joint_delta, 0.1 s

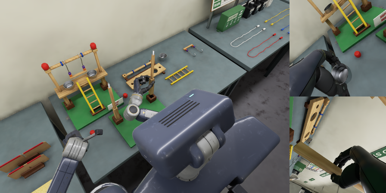R joints 19 32 -62 97 -64 -102 -21, 506 -264 200, 1 -100 0, 100 1 0, 17, tips 15 28 124, 24 61 125, 6 60 125, -10 42 56, -22 42 51. L joints 64 67 -82 126 44 -88 54, 434 205 129, 0 0 -100, -100 -1 0, 52, tips 15 -13 124, 23 -80 125, 7 -79 125, -10 -42 56, -22 -42 51. Torso joints 593. Base. Camera -3 152 951, 47 -35 -81, -60 -80 -1

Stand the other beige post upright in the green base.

R504480499489488515519485t501513497i499493498m500493497r500499501l500500500 L499501503499503499500485t501486499i499508499m500506499r500500500l501500500 T499 B500500500
